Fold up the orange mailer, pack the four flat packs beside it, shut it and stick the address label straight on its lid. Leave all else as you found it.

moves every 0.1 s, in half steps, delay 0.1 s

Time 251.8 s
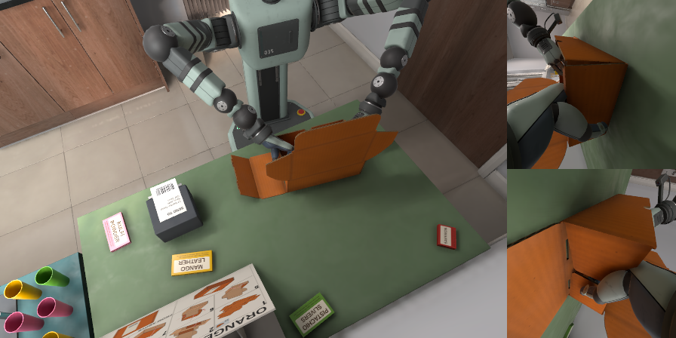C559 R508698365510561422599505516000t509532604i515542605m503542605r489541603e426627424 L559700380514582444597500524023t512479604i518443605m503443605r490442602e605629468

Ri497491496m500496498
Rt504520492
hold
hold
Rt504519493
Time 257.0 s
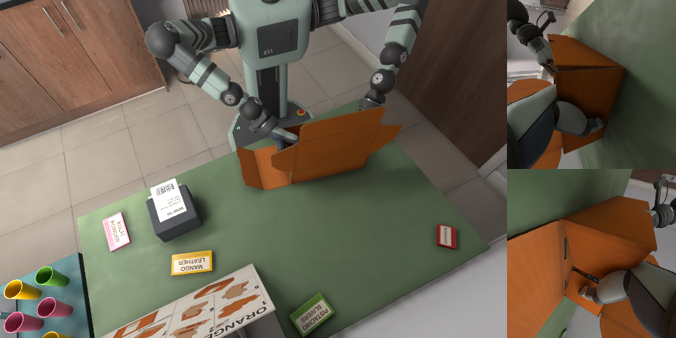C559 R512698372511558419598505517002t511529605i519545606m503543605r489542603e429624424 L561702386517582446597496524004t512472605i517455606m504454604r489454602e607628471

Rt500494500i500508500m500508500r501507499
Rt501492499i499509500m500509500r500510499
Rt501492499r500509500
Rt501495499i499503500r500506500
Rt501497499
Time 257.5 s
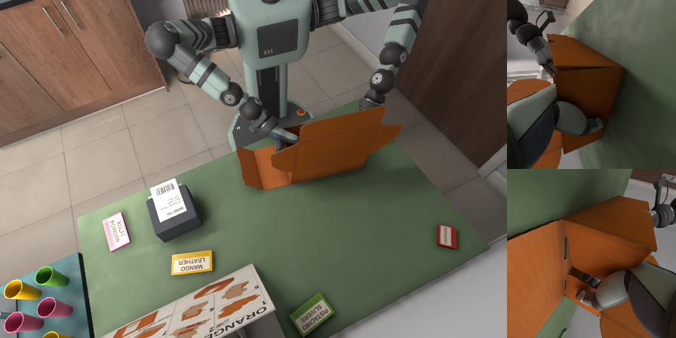C559 R512698372511558419598505517020t512521604i519553606m503553605r489552602e429625424 L561702386517582446597496524004t512472605i517455606m504454604r489454602e607628471

R499502503t501497499i499502499m500503500r500503500
R497474521t501494500i499505500m500505500r500505500
R494444538499498498500r500505500
R487430537509498496500t500497501
R479438526519496493500t500502501i500501500e452480543 L508534503
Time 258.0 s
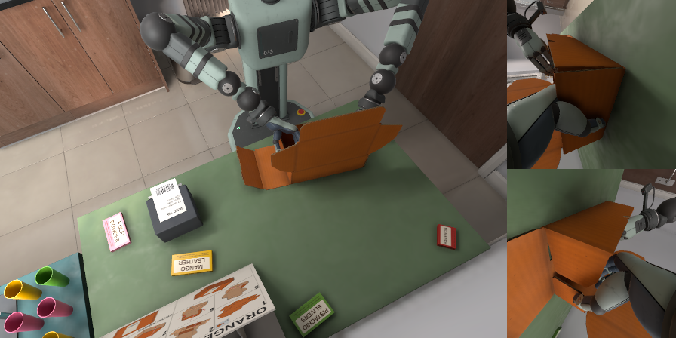C559 R511690377512558420598504518030t513515604i517558606m503558605r489558602e426620428 L561702386517582446597496524005t512472605i517455606m504454604r489455602e607628471

R475456508527494492500t499505501e450502530
R471472494531494492500
R470480488533494491500
R470482488533494491500t500502500
R469482486531492492500
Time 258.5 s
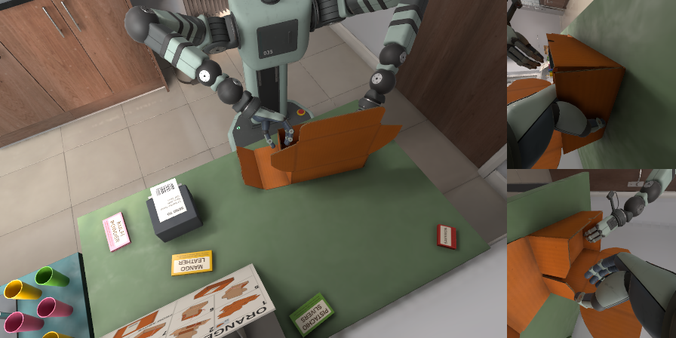C559 R503680378521576439597491522027t512519605i517558606m503558605r490559602e415620436 L561702386517582446597496524004t512472605i517455606m504454604r489455602e607628471

R469484486532492489500
R466490485532494489500
R461494483532494487500t500501500i500499500m500499500r500499500
R450506479527494483500
R440524477520496477500
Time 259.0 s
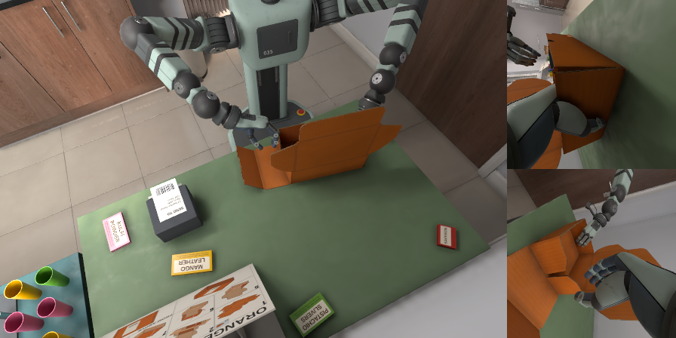C559 R493677375533588465594473523025t513520605i517558606m503558605r490559602e408626436 L561702386517582446597496524004t512472605i517455606m504454604r489455602e607628471

R431538475516496473500
R425546474513498472500
R425550474510500471500
R431546475509500472500
R456530486505498482500
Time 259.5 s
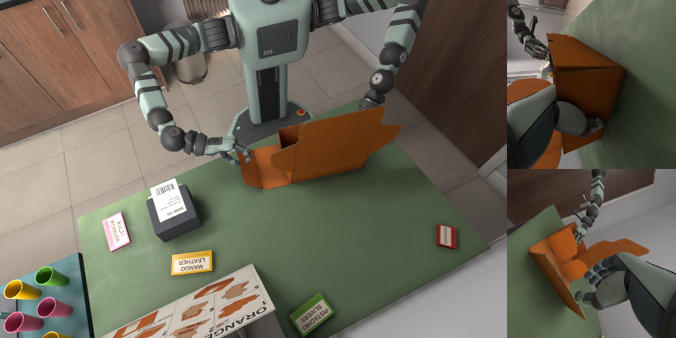C559 R474687369556580478583447519024t513521605i517557606m503557605r490558602e398644435 L561702386517582446597496524005t512472605i517455606m504454604r489455602e607628471

hold
R504500500500500500500
hold
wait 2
R504500498
R505500496
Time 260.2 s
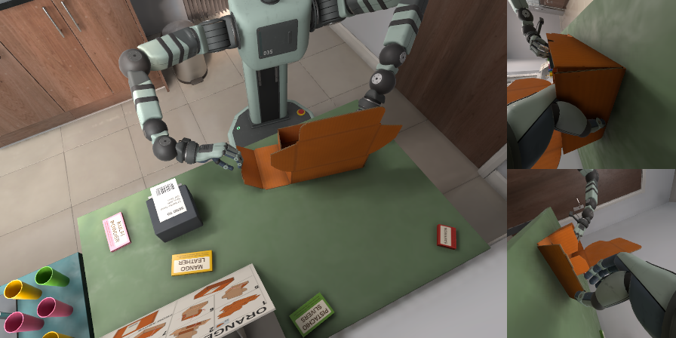C559 R471689368561577479579442519024t513521605i517557606m503557605r490558602e397650435 L561702386517582446597496524005t512472605i517456606m504454604r489455602e607628471

hold
hold
hold
R517514507500502500500t500501500i500499500r500498500
R531526514t500507499i500495499m500498500
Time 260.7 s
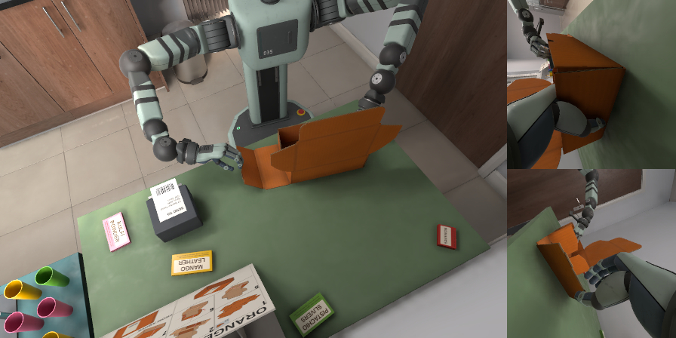C559 R471690367561577479579442519024t513521605i517557606m503557605r490558602e397650434 L561702386517582446597496524005t512472605i517456606m504454604r489455602e607628471

R537532518501504502500t500502500i500498500m500499500
R535530517t500506499i500497499m500499500
R522518509500502500500t500498500i500501500
hold
R503500501
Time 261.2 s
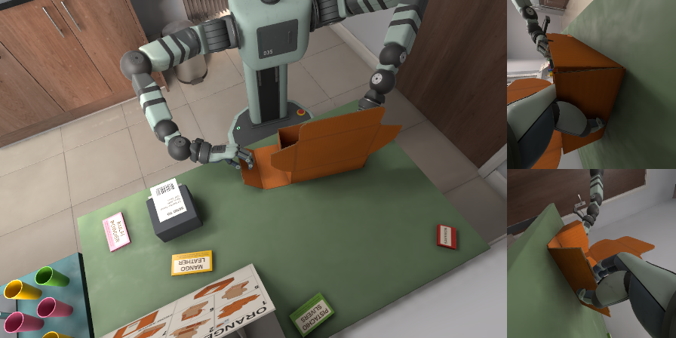C559 R478696371560577478580442517018t513525604i517554605m503556605r490556602e398651433 L561702386517582446597496524005t512472605i517456606m504454604r489455602e607628471

Rt500501500i500500501m500499500r500498500
Rt500504500i500496500m500495500r500495500
Rr500495500
Rt500504500i500494500m500495500r500495500
Rt500504500i500495500m500495500r500495500
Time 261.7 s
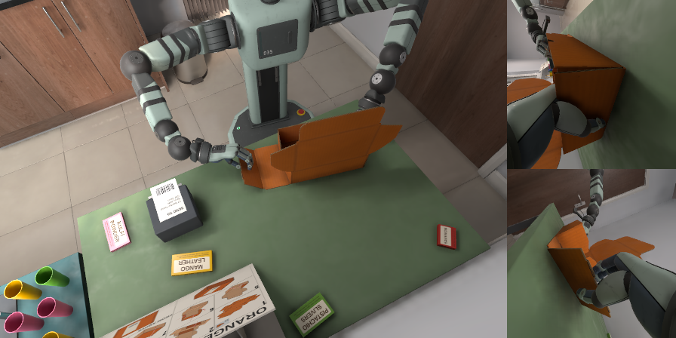C559 R478696371560577478580442517013t513526604i517552605m503552605r490552602e397651433 L561702386517582446597496524005t512472605i517456606m504454604r489455602e607628471

Ri500495500m500495500r500495500
Rt500504500i500494500m500495500r500495500
Rt500504500i500495500m500495500r500495500
Rt500504500i500495500m500495500r500495500
Rt500501500i500498499m501500500r500496500
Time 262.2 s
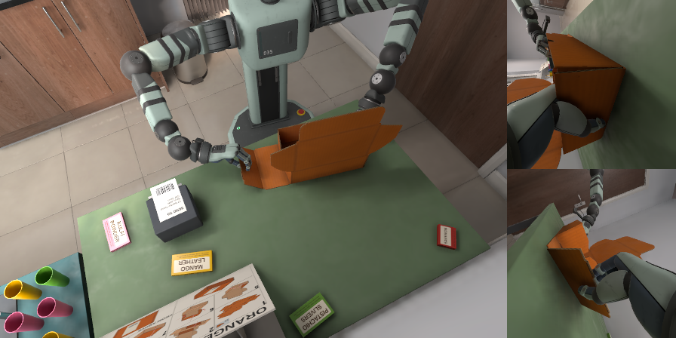C559 R478696371560577478580442517002t513531605i517545606m503545605r489545602e397651433 L561702386517582446597496524005t512472605i517456606m504454604r489455602e607628471

Rt501510496i500493497m501498498r500496500
Rt502521491i499487494m501496497
R504500500499500503500t503528486i499486492m500493496
R513490500496500515500m500495497r501495498
R523480502494500529500t503528486i498484493m500494498e515452499
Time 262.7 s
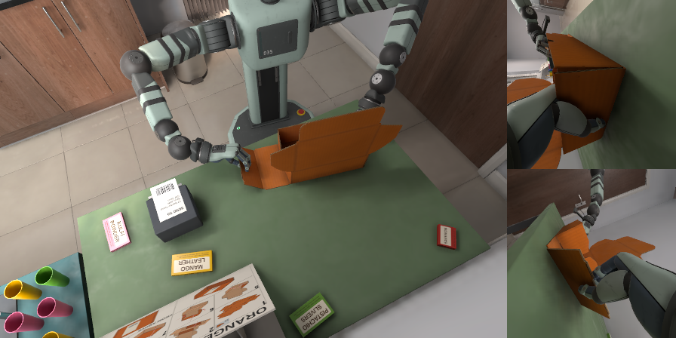C559 R478696371558578477581444517000t513532604i517543606m504542604r489541603e398650434 L561702386517582446597496524005t512472605i517456606m504455604r489455602e607628471

R529474504495500536500r501494497
R529474506494500538500
R529474504493500537500
R529474504493500537500
R529478504493500537500
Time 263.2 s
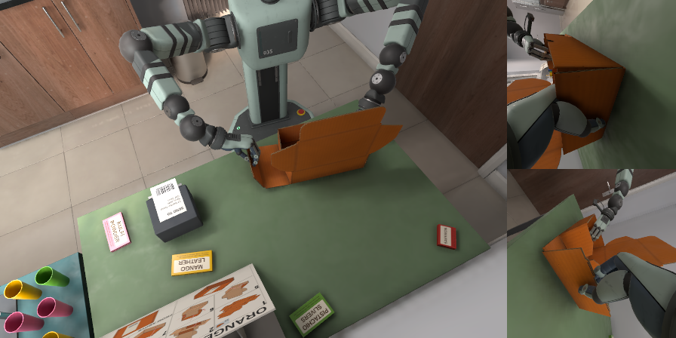C559 R484690372531591471595475520000t513531604i519541605m503542604r489541603e405634433 L561702386517582446597496524005t512472605i517456606m504455604r489455602e607628471

R531480505493500537500
R533482504493500537500i497487493
R534484506493500537500
R534484506493500537500
R534484506492500535500
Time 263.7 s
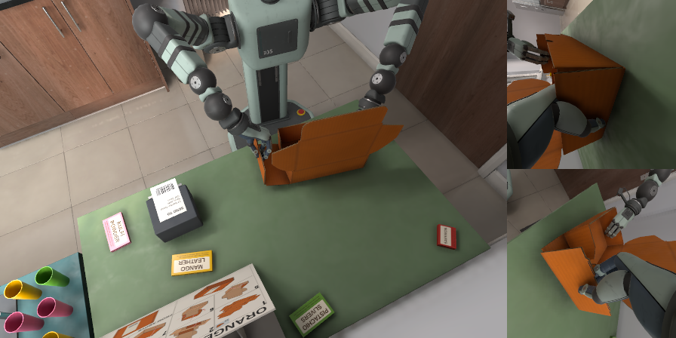C559 R490686374498594465597510521000t513531604i520541605m503542604r489541603e422617434 L561702386517582445597496524005t512472605i517456606m504455604r489455602e607628471

R534484506492500535500
R536484505493502537500
R545482507492502535500m501494497r502493496
R557478508492500535500
R568478512493500532500
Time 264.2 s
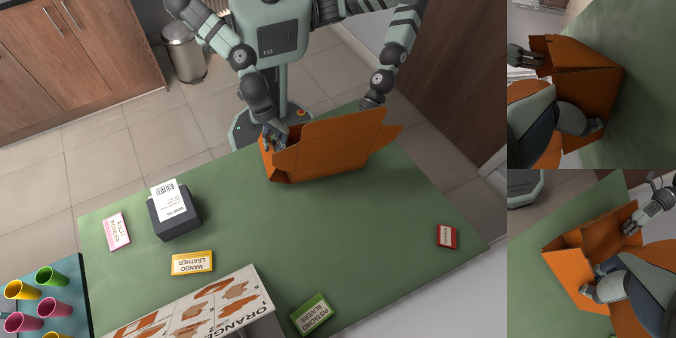C559 R498681375467584458588544519000t513531604i520541605m504542604r489542603e445606437 L561702386517582445597496524005t512472605i517456606m504455604r489455602e607628471

R578478514494500525500
R583484516498500514500
R578492514t503522491i497489495m500496498r502494497
R550500507t501508498i499497499m500498499r501498499
Rt500499500i501500500m500501500r499500500
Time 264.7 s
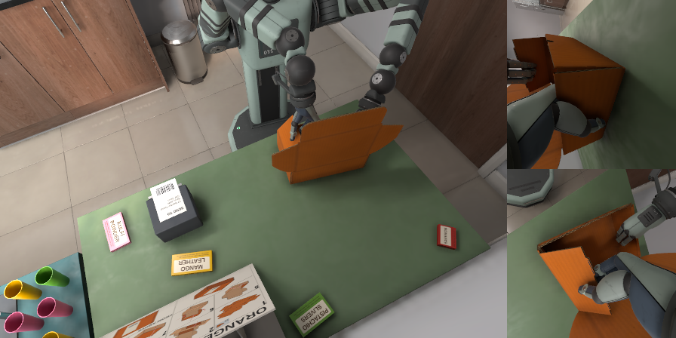C559 R516677379454577455580558517000t513531605i518541605m505542605r489543603e470606442 L561702386517582446597496524004t512472605i517456606m504455604r489455602e607628471

Ri502501500r500500499
R504500498i501501500r500500499
Rt500501500i501502500m500501500r501501499
Rt499499499i501504500m500503500r500503500
Rt499495499i501509500m500508500r500506499
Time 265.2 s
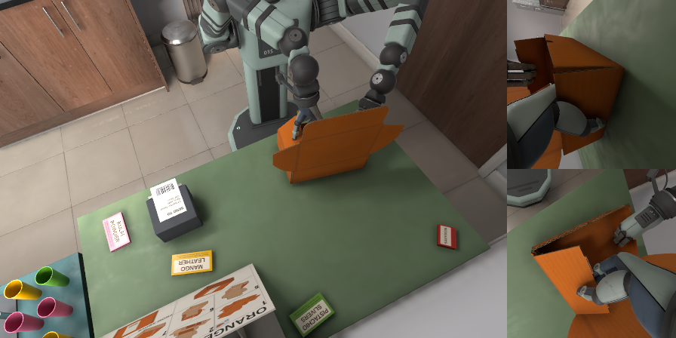C559 R518677379454577456580558517003t513528605i520543605m505544605r489545603e472606442 L561702386517582445597496524005t512472605i517455606m504455604r489455602e607628471

Rt499495499i499509500m499508500r501509499
Rt499495499i499507500m499507500
Ri498504500
hold
R497502499501500497500t500498500i499504501m500504501r500503500
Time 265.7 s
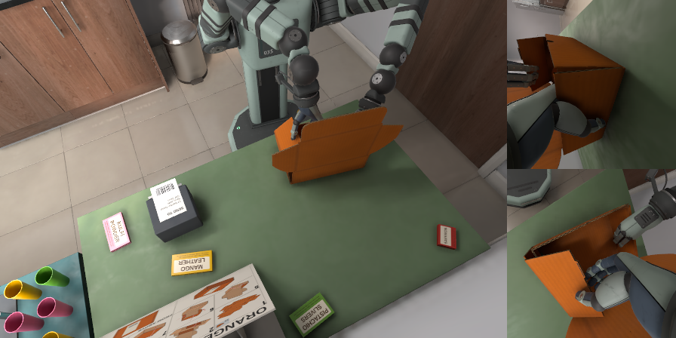C559 R518677379454577456580557517019t512521604i519552605m504553605r490554602e472606442 L561702386517582446597496524005t512472605i517456606m504455604r489455602e607628471

R482498495502500486500t500494500i499507501m500507501r500506500e450498484
R464494490504498471500t501490500i499510501m500510501r500509500
R455494488505498464500t501489500i499509500m500509500r500509500
R457494489505500464500t501491500
R461494492505500464500t500499500
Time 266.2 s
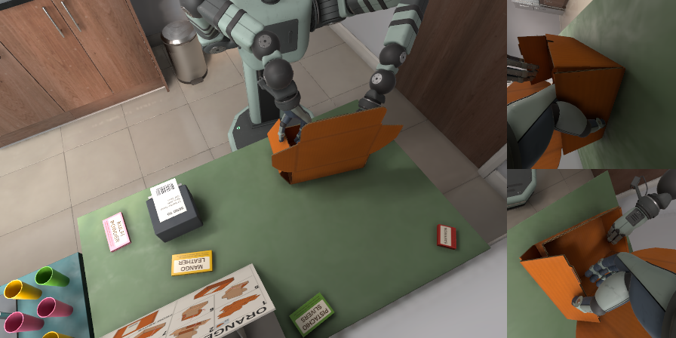C559 R511675378472586458590538519040t513510604i517563606m504563606r490563602e455606438 L561702386517582446597495524005t512472605i517456606m504455604r489455602e607628471

R461494492503498465500t500503501
R460494490503498465500
R463492491505500464500t500503500
R463490493505500464500
R465490492503500465500
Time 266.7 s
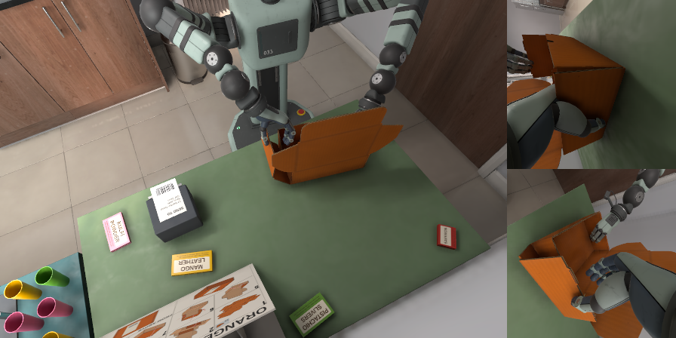C559 R501673376503592461598505520040t513512605i517564606m504565605r490565602e428612436 L561702386517582446597495524005t512472605i517456606m504455604r489455602e607628471

R466492490503500465500t500501500
R465492492506500466500t500501500
R464494490505500464500
R464500489505500464500
R463506487506500466500
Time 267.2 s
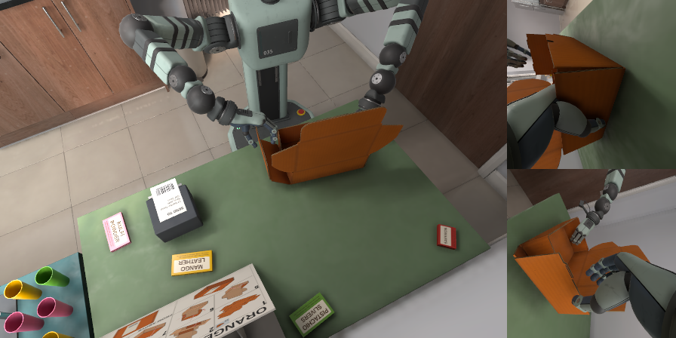C559 R492670373534587464594472520039t513513604i517564606m504565605r490565602e408625437 L561702386517582446597495524005t512472605i517456606m504455604r489455602e607628471

R463508487506500466500
R461510488508500465500
R463510487509500467500
R478506491504500480500
hold
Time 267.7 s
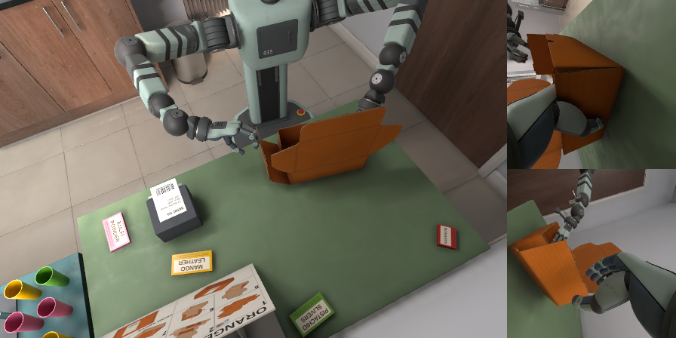C559 R482672370559575470581443517039t513513604i517564606m504565605r490565602e397642438 L561702386518582446597495524005t511472605i517456606m504455604r489455602e607628471

R503500501
hold
R502502499502500499500
R504512494504500489500
R503524488504500480500
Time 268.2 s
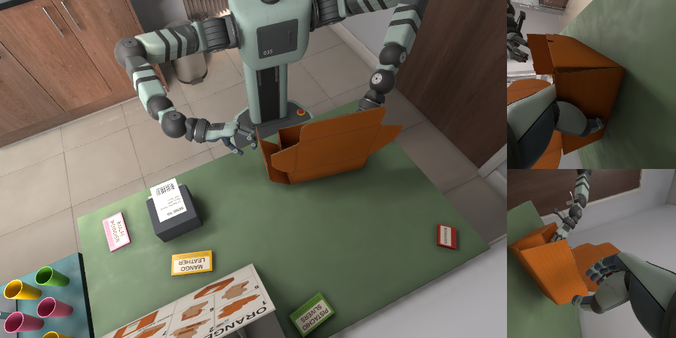C559 R482672370561573470579441517039t513513604i517564606m504565605r490565602e396643438 L561702386517582446597495524005t511472605i517456606m504455604r489455602e607628471

R504538485505498478500
R506550490504498480500
R510558497
R514556502
R529530506
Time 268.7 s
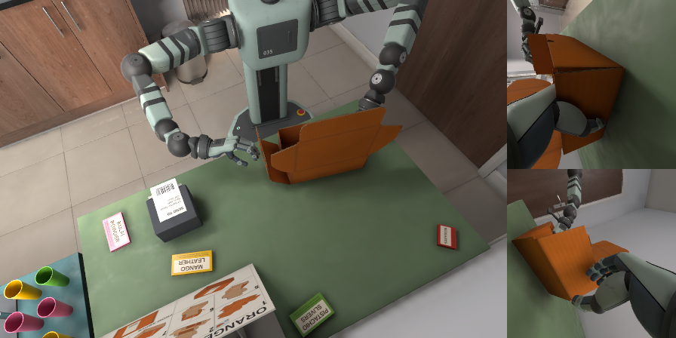C559 R483684368572564473569429516039t513513604i517564606m504565605r490565602e397653433 L561702386517582446597495524005t511472605i517456606m504455604r489455602e607628471

R546500509e510502489
R553482510500500500500e511496490
R554482512e516486488
R554484512i501501500e519486484
R556492511
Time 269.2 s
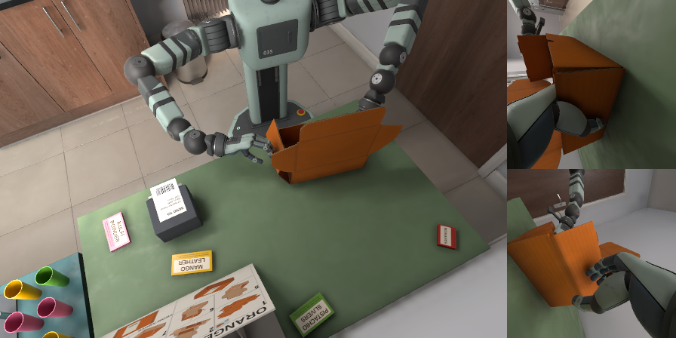C559 R495683371572564473569429516039t513513604i517564606m504565605r490565602e400652430 L561702386517582446597495524005t511472605i517456606m504455604r489455602e607628471

R556500511
R554506512i500502500
R542508509496502511500
R527508505492502521500
R520508504492502524500
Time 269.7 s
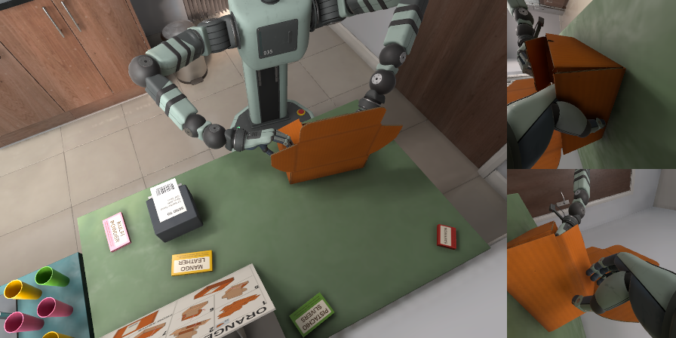C559 R508683373568567471573433516039t513513604i518565605m504565605r490565602e406649426 L561702386517582446597495524005t511472605i517456606m504455604r489455602e607628471

R520510504492504524500t500502500i500498500m500498500r500499500
R514512502491504527500t500504500m500499500r500498500
R510510502490502529500t500514498i500492499m500496499
R509510500490502529500t500514498i500492499m500496499r500494500
R509510500490502529500t499498500i500499500m499500500r500500501
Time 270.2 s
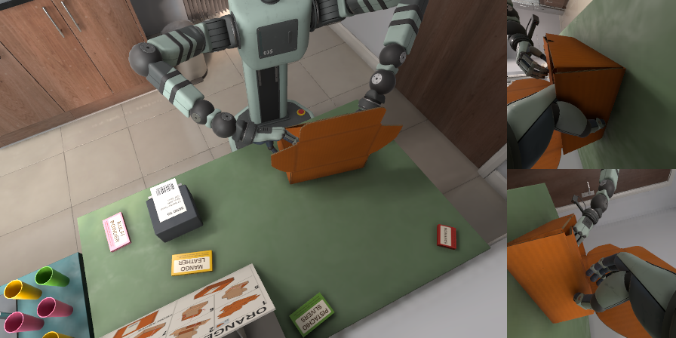C559 R510686374550578463587454520031t513520604i517563605m504562605r490563602e411639426 L561702386517582446597495524005t511472605i517456606m504455604r489455602e607628471

R510510502491502527500t500495501m500502501r500501500
R510512502491502527500t500496501m500499501r500499500
R507516501489502528500t501506500i500496500m500498500r500495500
R504520500489500528500t501508498r500494500
R503524501489500528500t501508498i500495499m500498499
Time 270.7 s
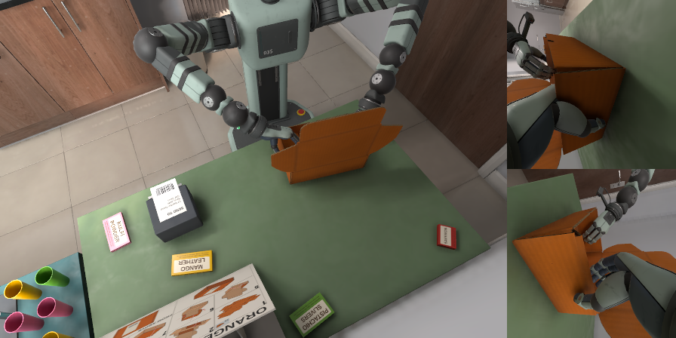C559 R511689374528584453596480521030t512519605i517562605m503561605r490559602e419629426 L561702386517582446597495524005t511472605i517456606m504455604r489455602e607628471

R503526501488502526500t501507498i500496499m500498499r500497500
R503526501491502518500t501507499i500496499m500498499
R503526501495500509500i501496500m500498500e510506493
R503528501497500504500t502508499
R501526502497500504500t502509498i500495499m500498500r500499500
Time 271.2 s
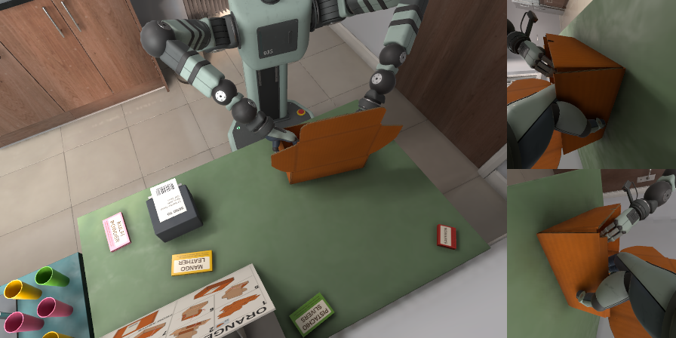C559 R510695374514583446598497522023t512523603i517559605m503558604r490556602e425624426 L561702386517582446597495524005t511472605i517456606m504455604r489455602e607628471

R500528500497500504500t502510498i500493499m500498500
R500530500497500504500t503511497i500492498m500497499r500498500
R500524500t503512497i500492498
Rt503513497i500491498m500497499
Rt504514496
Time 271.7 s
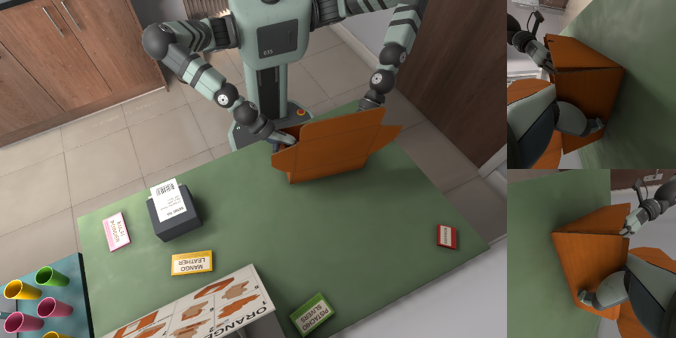C559 R510699374513581443598500521019t511525603i517556604m503556604r490554602e426626425 L561702386517582446597495524005t511472605i517456606m504455604r489455602e607628471

R503512501t504515496m500497500
Rt505516495i500491498m500497499r500499500
Rt505517495i500490498m500496499
Rt505519494r500498500
Rt505520493i500490497m500496499
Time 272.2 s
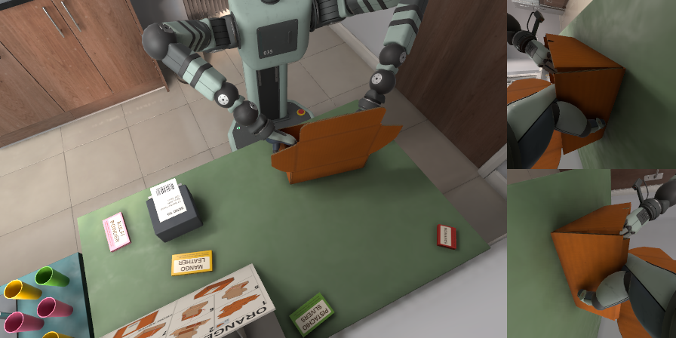C559 R510699374512581443598500521016t511525603i517555604m503554604r490553602e426626425 L561702386517582446597495524005t511472605i517456606m504455604r489455602e607628471

R502508499t506521493i500489497
R499502498t506522492m501496499
R497498499t506522491i500488496
Rt506524490i500485495m501493497r500495498
Rt505524490i500484494m500492497
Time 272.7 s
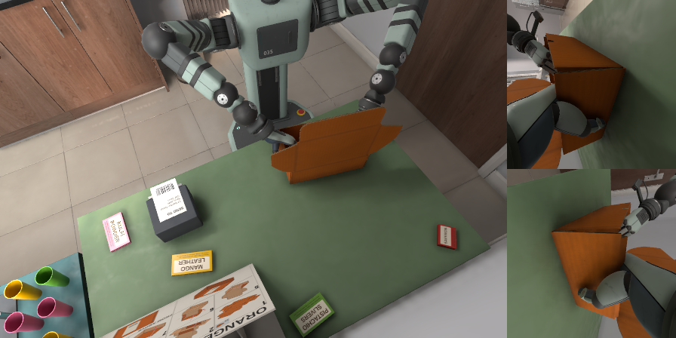C559 R509699374512582444598500521014t512528603i517555605m504554605r490553603e426625425 L561702386517582446597495524005t511472605i517456606m504455604r489455602e607628471

Rt505524490i500483494m500491497r500494498
Rt506526489i500483494
Rt506527488
Rt506528487i499483493m500492496
Rt506528486r501495498
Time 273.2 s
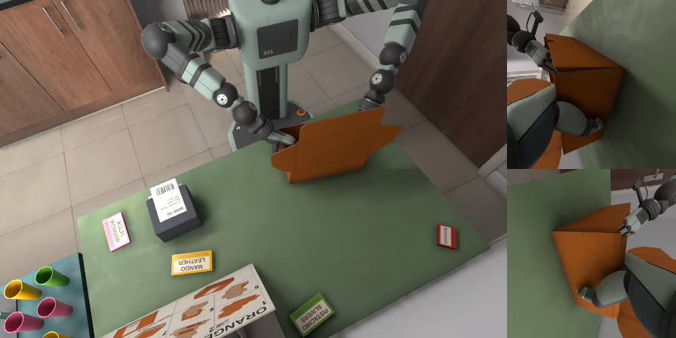C559 R509699374512582444598500521012t512528603i518553605m504553605r489551602e426625425 L561702386517582446597495524005t511472605i517456606m504455604r489455602e607628471

Rt506529486i499482493m500491496
Rt507530485
Rt507530484i500481492
Rt507531483m500491496
hold
Rt507532482i499480491m500490495r500494498
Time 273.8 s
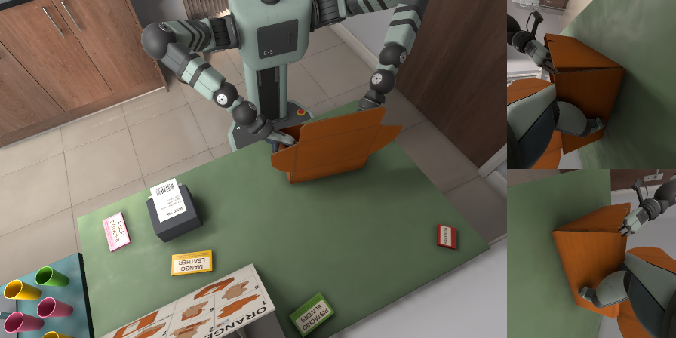C559 R509699374512582444598500521011t512529603i518553605m503552604r490551602e426625425 L561702386517582446597495524005t511472605i517456606m504455604r489455602e607628471

hold
Rt507533480i497479490m501490495
Rt506534480r501494498
hold
hold
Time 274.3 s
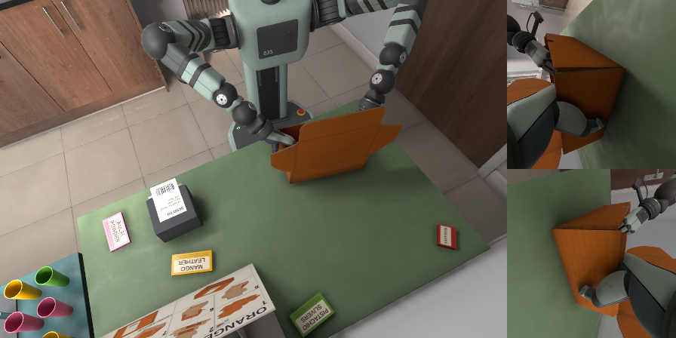C559 R509699374512582444598500521007t513530603i521550604m503550603r489549602e426625425 L561702386517582446597495524005t511472605i517456606m504455604r489455602e607628471

hold
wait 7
R505510502
R505522502
R504530503
R504538503t506535478m500493497
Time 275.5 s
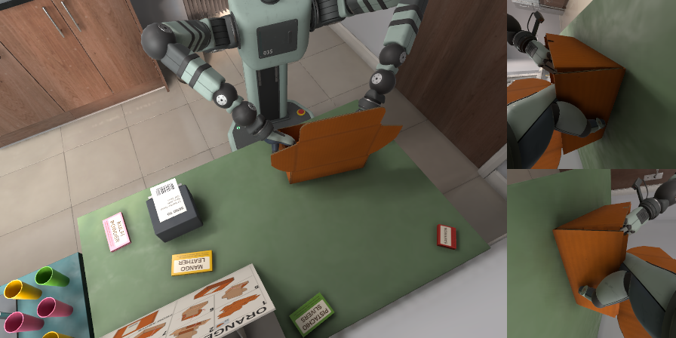C559 R509699374512581443598500521006t512530603i519548604m503549603r490548602e426626425 L561702386517582445597495524005t511472605i517456606m504455604r489455602e607628471

R503540501i498484492
R503538501501496502500r500497499
Rt507534479m501495498
hold
Rt508532481i503488494m501496498r500498499
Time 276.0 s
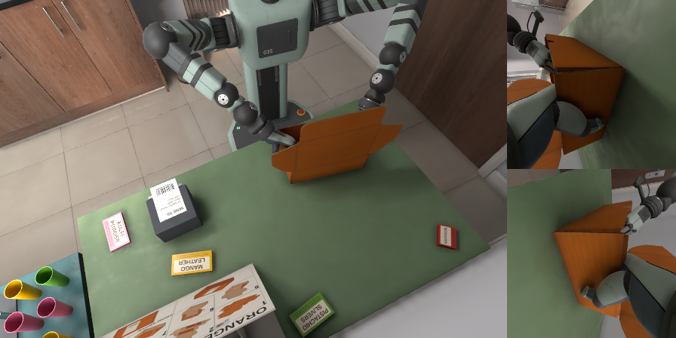C559 R509700374511583445598501520003t510531602i514546603m503547602r490547601e427625425 L562702386518582446597495524005t511472605i517456606m504455604r489455602e607628471

R502538499t507525487i503492496m500498499r500499500
Rt506521491i502494498m500499500
Rt505518493i499496498m500501500
R500540500t504516494i499498499r500501500
R500542500t504514495m500502500
